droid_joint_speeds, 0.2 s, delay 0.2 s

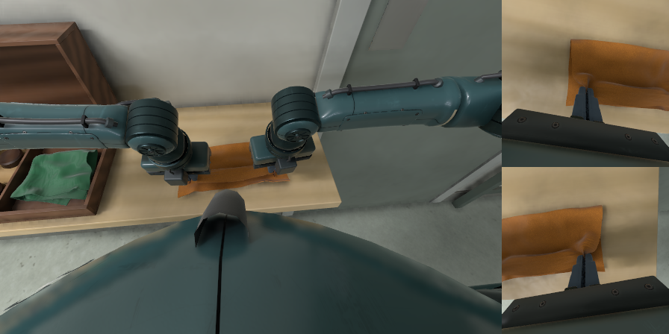R joints 78 34 -94 122 61 -85 82, 394 -84 882, 26 2 -97, 13 -99 1, 3. L joints 82 37 -99 125 62 -81 87, 387 100 882, 26 -2 -97, -7 -100 0, 2. Torso joints 390. Base. Head -5 55. Camera 101 -6 1307, 57 -5 -82, -9 -100 0

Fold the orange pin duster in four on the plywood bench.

[-0.01, 0.08, 0.00, 0.02, -0.01, 0.03, -0.05, 0.69, -0.01, 0.10, -0.01, 0.03, -0.01, 0.03, -0.06, 0.69, 0.000, 0.000, 0.000, 0.00, 0.00, 0.00]
